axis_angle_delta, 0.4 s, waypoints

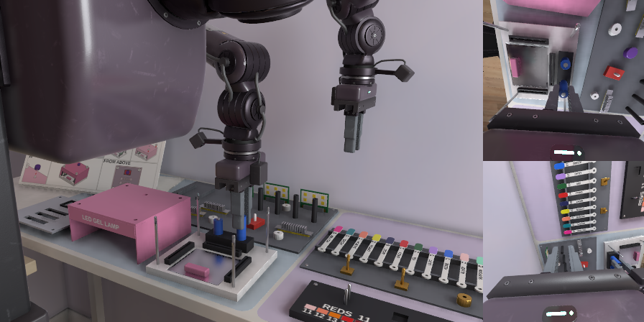R 555 -159 189, 0 0 -100, -100 0 0, 18. L 356 -27 67, -1 -1 -100, 99 10 -1, 17. Base. Camera -236 -415 375, 81 53 -27, 55 -83 1

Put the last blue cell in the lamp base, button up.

right position: 0.0 0.0 0.0; rotation: -0.94 0.34 0.06 0.1
left position: 0.0 0.0 -0.2; rotation: 0.39 -0.88 0.28 0.1; gripper: 0.0
base: 0.0 0.0 0.0
